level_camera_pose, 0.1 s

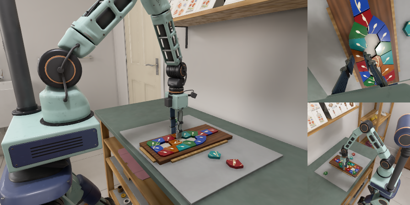R 92 371 807, 0 100 0, 46 0 -89, 34. Base. Camera 419, -1 27 96, 100 3 0
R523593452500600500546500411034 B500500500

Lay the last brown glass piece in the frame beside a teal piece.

R523593452500600500546500411045
